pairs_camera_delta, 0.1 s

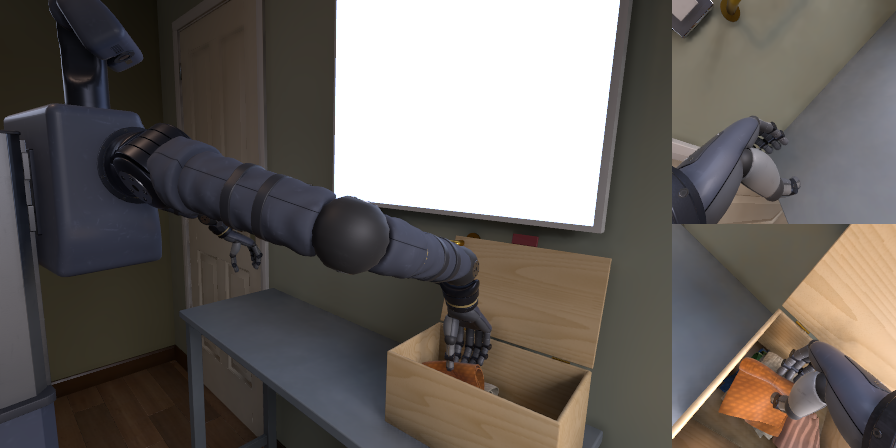R 240 280 778, -17 99 -4, 62 14 77, 28, tips 15 25 124, 21 68 126, 4 68 125, -12 68 122, -28 71 109. L -311 148 1331, 4 98 18, -89 12 -45, 52, tips 14 -14 124, 21 -80 126, 4 -80 126, -12 -81 121, -28 -83 109. Camera 506, 1 -99 -15

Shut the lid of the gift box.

R: position x=+0 y=-7 z=-1 rotation rx=+0.3 ry=+0.0 rz=-0.1 grip=+6 thumb thumb_x=+0 thumb_y=-3 thumb_z=+0 index index_x=+0 index_y=+3 index_z=+0 middle middle_x=+0 middle_y=+2 middle_z=+0 ring ring_x=+0 ring_y=+3 ring_z=+0 little little_x=+0 little_y=+2 little_z=+0 | L: position x=+0 y=+0 z=+0 grip=+1 thumb thumb_x=+0 thumb_y=+0 thumb_z=+0 index index_x=+0 index_y=+0 index_z=+0 middle middle_x=+0 middle_y=+0 middle_z=+0 ring ring_x=+0 ring_y=+0 ring_z=+0 little little_x=+0 little_y=+0 little_z=+0
